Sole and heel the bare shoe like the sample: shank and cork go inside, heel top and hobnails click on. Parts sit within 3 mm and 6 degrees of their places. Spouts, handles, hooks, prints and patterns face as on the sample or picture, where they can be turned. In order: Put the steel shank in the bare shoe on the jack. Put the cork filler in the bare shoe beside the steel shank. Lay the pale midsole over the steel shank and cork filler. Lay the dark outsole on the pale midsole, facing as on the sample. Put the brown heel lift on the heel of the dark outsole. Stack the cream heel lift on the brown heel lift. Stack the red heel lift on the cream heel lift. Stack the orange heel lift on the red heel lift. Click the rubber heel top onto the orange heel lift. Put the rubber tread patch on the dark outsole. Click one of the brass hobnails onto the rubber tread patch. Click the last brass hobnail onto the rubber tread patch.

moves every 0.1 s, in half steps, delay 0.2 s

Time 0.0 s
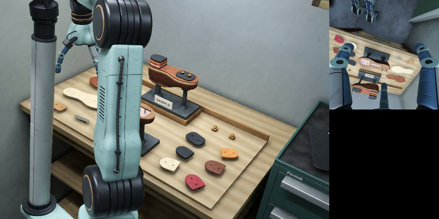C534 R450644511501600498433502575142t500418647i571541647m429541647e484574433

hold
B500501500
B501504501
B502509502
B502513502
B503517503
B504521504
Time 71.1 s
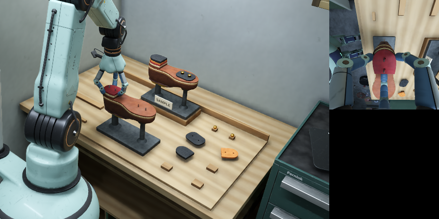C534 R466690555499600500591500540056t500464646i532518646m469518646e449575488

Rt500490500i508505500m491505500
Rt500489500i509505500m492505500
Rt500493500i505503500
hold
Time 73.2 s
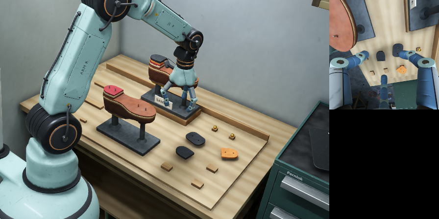C534 R535690535499600500599501513078t500453646i541523647m460523646e473584493

R610556467499516497500
R608564467499516497500
R604570469499514497500
R594582473499512497500
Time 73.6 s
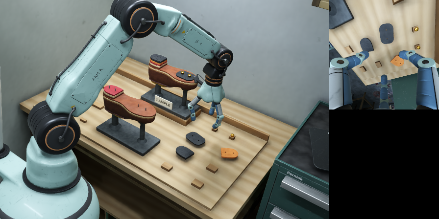C534 R560702528499600500600501501078t500453646i541523647m460523646e492597495

R582596476501512498500
R559594482501510498500
R533580491499506497500
R514556497
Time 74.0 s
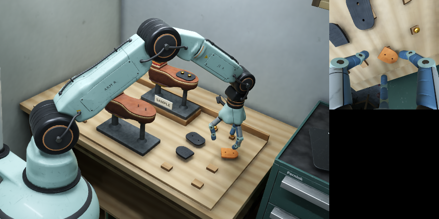C534 R577720522499600500600501492078t500453646i541523647m460523646e507614496

hold
R500506500
hold
hold
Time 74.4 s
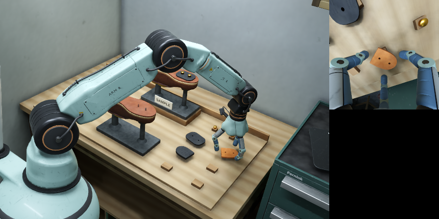C534 R579727522500600500600500491078t500453646i541523647m460523646e510619497

R499514502t500512500i490494500m510494500
R499526502500502500500
R499520502t500512500i489494500m510494500
R502508501t500502500i497499500m503499500
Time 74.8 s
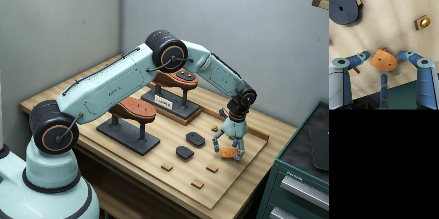C534 R579730522500600500600500491063t500461647i535520647m466520646e510620497

Rt500505499i493496498m507496498
Rt500506498i491495497m509495497
Rm508495498
R500496500t500507499m508496498
R498482499t500506499
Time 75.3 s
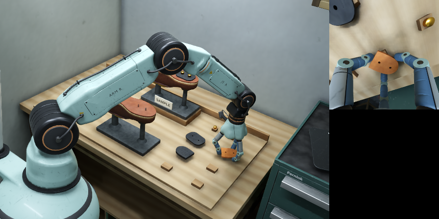C534 R579731522500600500600500491053t500465646i530517646m470517646e511621497

R493466503500496500500
R473444511500482500500
R449428521500468500500
R426422529500452500500
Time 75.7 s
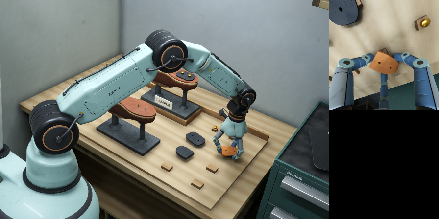C534 R578726523500600500600500494053t500466646i530517646m470517646e507615497

R412426536501440503500
R404432541501430503500
R400440543499424502500
R396444542499418502500
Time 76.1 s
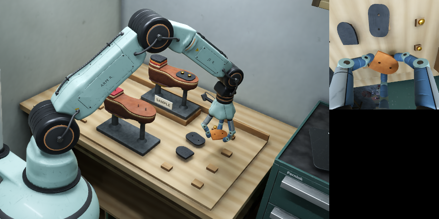C534 R563711528500600500597500525053t500466646i530517646m470517646e497603497

R396446542499412502500
R396448542501410503500
R394450544501410503500
R393454545499410502500
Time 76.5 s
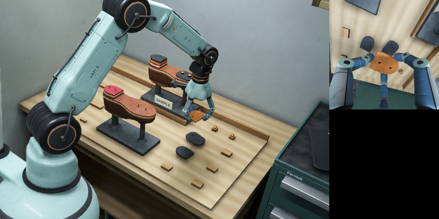C534 R538698538501600500558500582053t500466646i530517646m470517646e476587496

R393456545499410502500
R392458544501412503500
R391460546501414503500
R391464546499420502500
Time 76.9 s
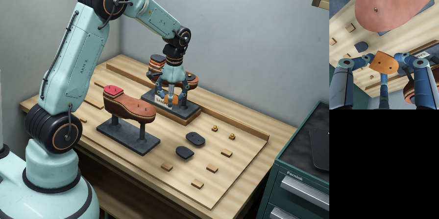C534 R515688548501600500494500600053t500466646i530517646m470517646e462580493

R391468546499426502500
R389476548501434503500
R393484545501444503500
R415500536501460503500
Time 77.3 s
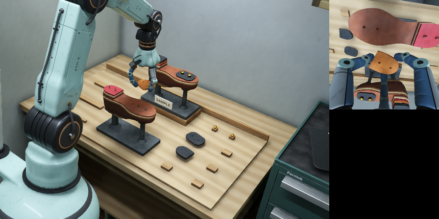C534 R491680557501600500439501579053t500466646i530517646m470517646e453577490

R442516523501476503500
R472516512
R492506504500498500500i491497498m509496498
R499500502
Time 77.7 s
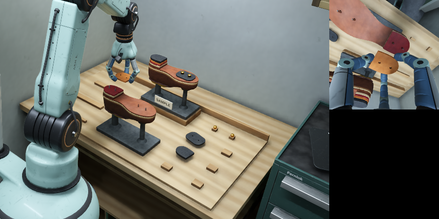C534 R474681564500600500420500560053t500466646i530517646m470517646e451577491

R500500500502500501500
hold
hold
R485500483
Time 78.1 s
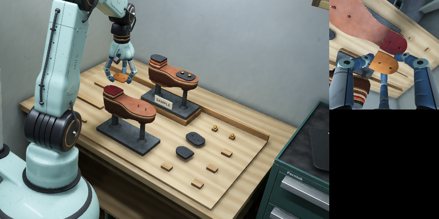C534 R474681564500600500420500560053t500466646i530518646m469517646e451577491

R469502467
R464506461501498498500
R469512464
R483516479
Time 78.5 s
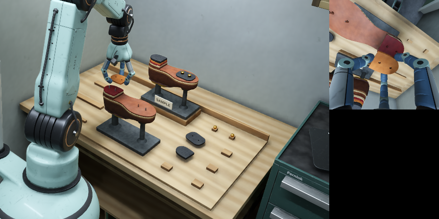C534 R470682559500600501420500560053t500466646i530518646m469517646e448575486

R494516491500500500500
R498514499
R500514500
R500518500
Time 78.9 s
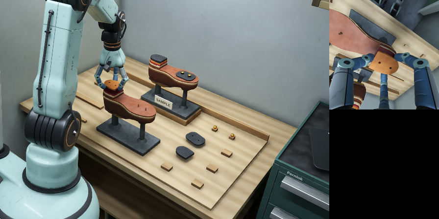C534 R466685555501600501420500560053t500466646i530518646m469517646e448574485

R500520500
R500512500
R500504500
hold
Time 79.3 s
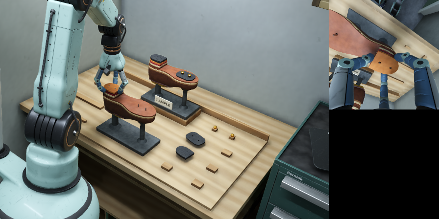C534 R466688555501600501420500560053t500466646i530518646m470517646e448575486

hold
Rt500504499i494497499m507498499
Rt500501500i498499500m502499500
Rt500499500i501501500m499500500
Rt500497500i503502500m497502500
Rt500495500i504503500m496503500
Rt500490500i508505500m492505500
Rt500492500i506504500
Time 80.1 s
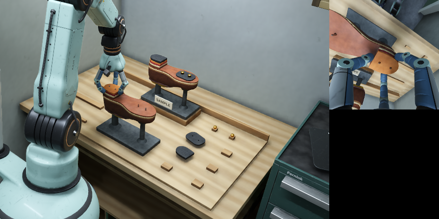C534 R466689555501600501420500560058t500464646i533519646m467518646e448575487

Rt500495500i504502500m496502500
R501494498t500499500
R511470495
R525446488500502500500
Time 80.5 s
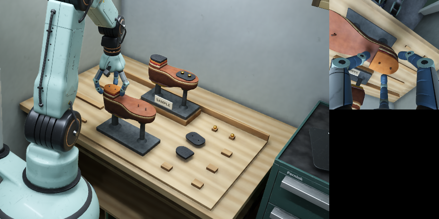C534 R466689555501600501420500560073t500456646i539522646m461522646e448575486

R558442469500504500500
R591452453500504500500
R609474444500504500500
R617494440498506499500
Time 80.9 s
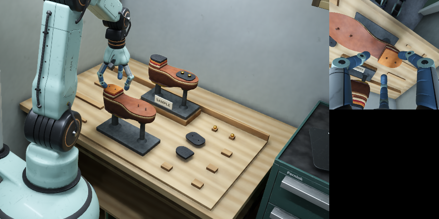C534 R475678551501600502421499561073t500456647i539522646m461522646e447573479

R614512440497508501500
R614524440497506501500
R613536442498506499500
R610548442499508497500
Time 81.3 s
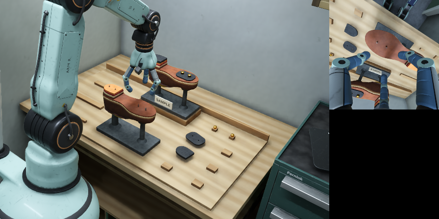C534 R500678538499600501424499565073t500456647i539522646m461522646e452574480

R602562447498508499500
R595574451498506499500
R583592458498506499500
R567606466499506497500
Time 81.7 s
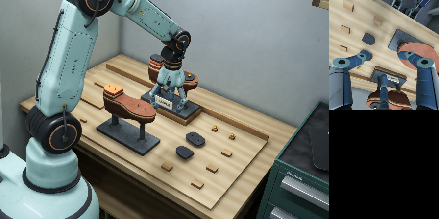C534 R523689526499600501427499568073t500456647i539522646m461522646e466579487

R543620476499506497500
R524622487498506499500
R509604494
R503578499
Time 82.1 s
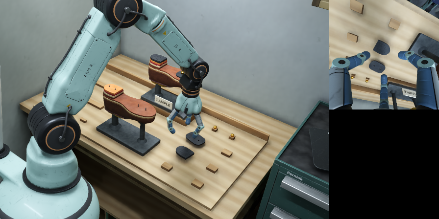C534 R536712520499600501430499572073t500456647i539522646m461522646e483590493

R497542501
R497514501
hold
hold
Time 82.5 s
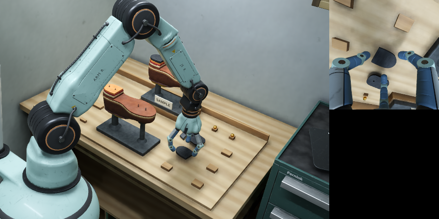C534 R537725519499600500431500572073t500456647i539522646m461522646e488595496

R498510499t500512500i490494500m510495500
R497520501
R497516501t500512500i490494500m510495500
Rt500512500i490494500m510494500
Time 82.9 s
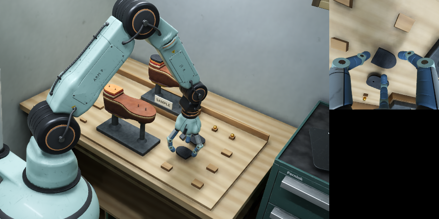C534 R536727519500600500431500572063t500461647i535520647m465520646e489596497

Ri490494500m510494500
Rt500501499i498499499m501499499
R500502500t500504498i496498498m505497498
Rt500510497i490495496m510494496
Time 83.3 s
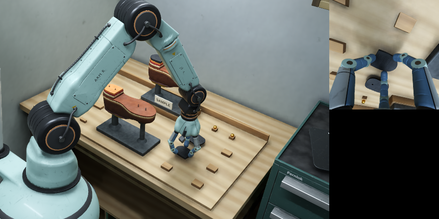C534 R536728519500600500431500572045t500470648i527515647m472516647e489596497

Ri489494497m511494497
R500500500
R500494500
R500480500
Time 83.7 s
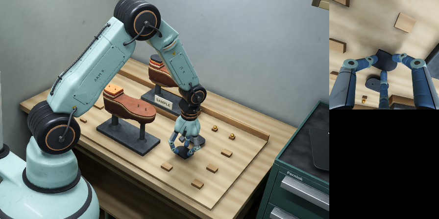C534 R536728519500600500431500572041t500474646i526514647m473515646e489596497

R499454502
R495430504
R486408510500498500500
R475394515500496500500
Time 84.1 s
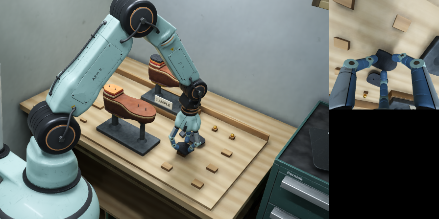C534 R536719520500600500431500572040t500474646i526514647m473514646e484591494

R461392524500494500500
R450398534500494500500
R437410542500494500500
R428422548499494502500
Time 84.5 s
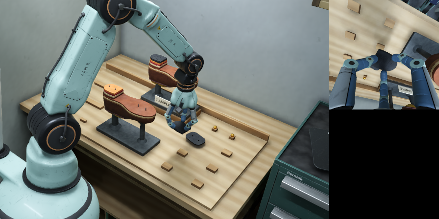C534 R527696525501600500428500569040t500474646i526514647m473514646e468581488

R418434552499494502500
R411446558500494500500
R406458562502494501500
R404466562501494503500
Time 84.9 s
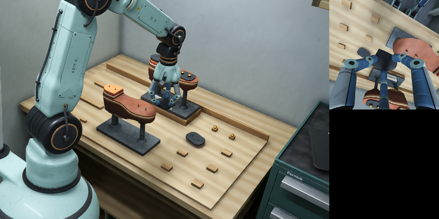C534 R512682534501600500425501566040t500474646i526514647m473514646e458576484

R401478566501494503500
R400488567501494503500
R401498566501494503500
R402508564
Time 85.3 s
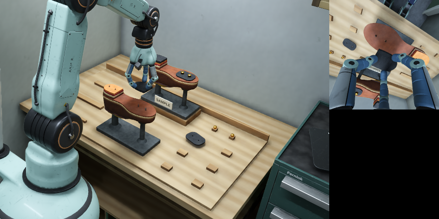C534 R489675549501600500422501563040t500474646i526514647m473514646e450574482

R423518551502496501500
R449524535
R474520516
R491508506
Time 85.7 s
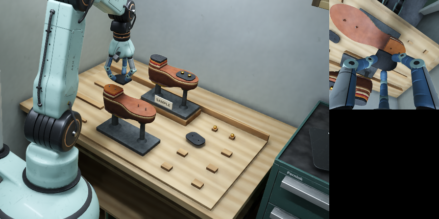C534 R472678560501600500420501560040t500474646i526514647m473514646e449575487

hold
hold
R485502483499498502500
R472506466497498501500
R476508471
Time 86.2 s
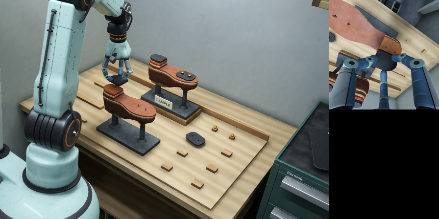C534 R470679560500600500420500560040t500474646i526514647m473514646e449575486

R490512486
R498516496
R500518500
R500510500
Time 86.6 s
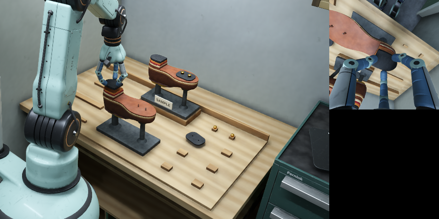C534 R466681555500600499420501560040t500474646i526514647m473514646e448574484

hold
hold
R500506500
R500510500
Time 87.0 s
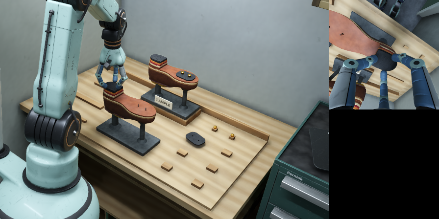C534 R466683555500600499420500560040t500474647i526514647m473514646e448574485

R500516500
R499522502
R499526502
R499530502
hold
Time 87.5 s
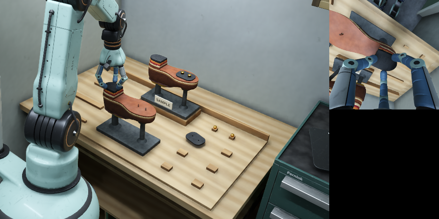C534 R466683555500600500420500560041t500474646i526513646m473514646e448574485

hold
R500520500i490496497
R500512500t500499500i496500499m503499499
R499506502t500485501i509507501m491506501
R499504502t500476501i517512501m483511501
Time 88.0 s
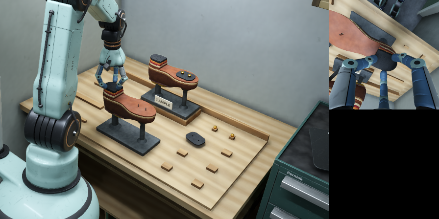C534 R466683555500600499420501560041t500474646i526513646m473514646e448574485

R500502500t500474501i519513501m481513501
Rt500483500m488508500
Rt500495499i506503499
R503496499
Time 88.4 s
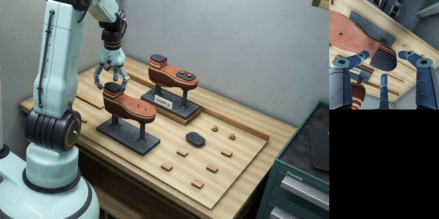C534 R466684555500600499420501560084t500448647i543525647m457525647e448575485

R516482499
R535472495498498499500
R571476488500496500500
R605488482500494500500
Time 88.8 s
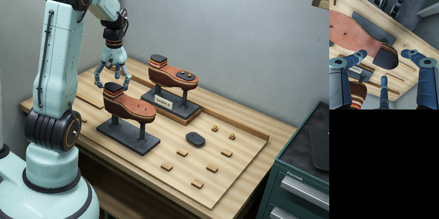C534 R470680555500600499419501559087t500448646i545525646m455526647e448574484

R623500480500492500500
R626510480500490500500
R626520480500490500500
R625526481499488497500
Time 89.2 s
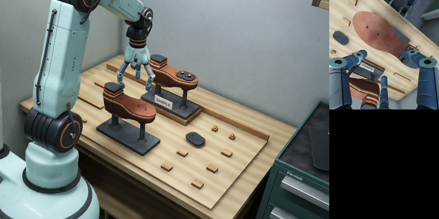C534 R495679551499600499416500554087t500448646i545525646m455526647e454576487

R622536482499488497500
R620546481501488498500
R615558482501488498500
R606568483501488498500
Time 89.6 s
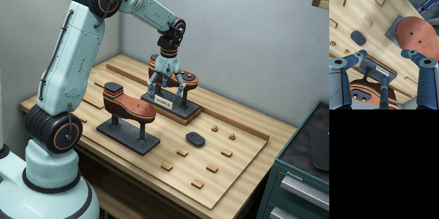C534 R522687547499600500412499547087t500448646i545525646m455526647e467583495

R595584485501488498500
R584598487499490497500
R566610489499492497500
R548616494501492498500
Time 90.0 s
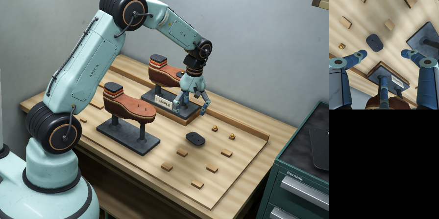C534 R543704544499600500408499539087t500448646i545525646m455526647e484595501

R527600497501494498500
R511576498501496498500
R500542500
hold
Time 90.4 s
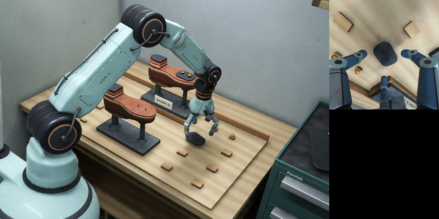C534 R550725543499600500406499535087t500448646i545525646m455526647e494607506

hold
hold
R499512502t500506500i494497500m505497500
R499520502t500512500i489494500m510494500
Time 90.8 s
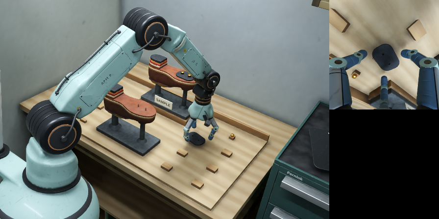C534 R550726543500600500406500535087t500448646i545525646m455526647e495607507

R499514502t500512500i489494500m510494500
R500504500t500512500i489494500m510494500
Rt500511500i490494500m511494500
Rt500501500i499500500m502499500
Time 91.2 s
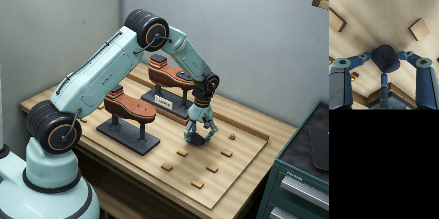C534 R550729543500600500406500535064t500460646i535520647m465520647e496609508

R500502500t500502499i496498499m506497498
Rt500502498i495497498m506496497
Rt500506499i492496498m509495498
R500502500
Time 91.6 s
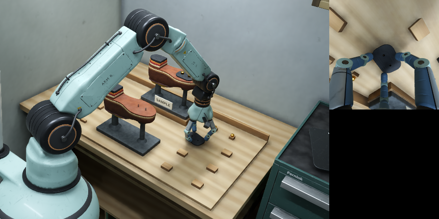C534 R550729543500600500406500535058t500463646i532518646m467519646e495609507

R500494500t500505500i492496498m508496499
R500482500i491496498
R498456499t500504499
R493432500
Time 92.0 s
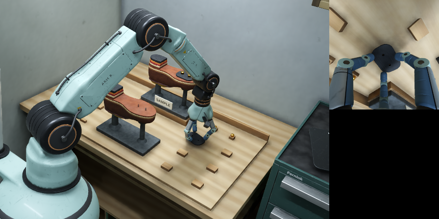C534 R550727543500600500406500535054t500466646i532518646m469516646e495608507

R472412502500496500500
R448404505500492500500
R431406506500490500500
R419414508499488502500
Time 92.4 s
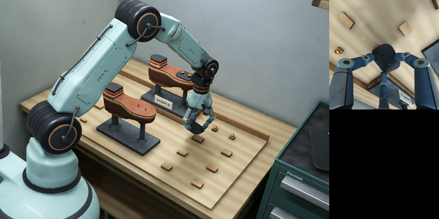C534 R544709543500600501405500532054t500466646i532518646m469516646e486596502

R412422507499486502500
R407428508499486502500
R399434508499486502500
R397442509499486502500
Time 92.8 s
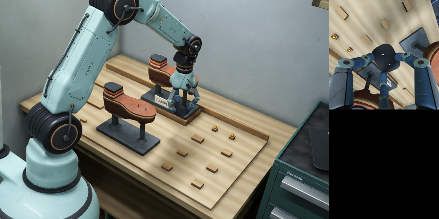C534 R525692545501600500403500523054t500466646i532518646m469516646e469584495

R394454509499488502500
R399470508499490502500
R422494507
R452516506501496503500
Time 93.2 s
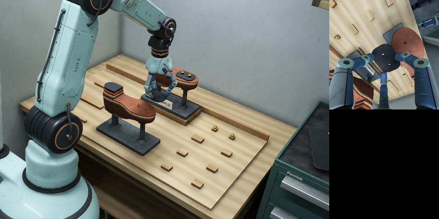C534 R502682546501600500401501514054t500466646i532518646m469516646e455576487

R479518502
R494508501
hold
hold
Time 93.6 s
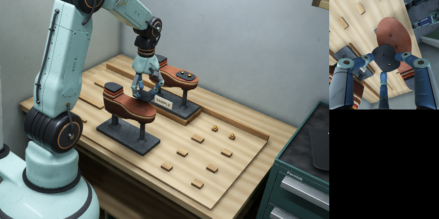C534 R496684547500600500401500512054t500466646i532518646m469516646e454576486

R499500473
R498502447499500502500
R498506447
R499510463499500502500
R499514480
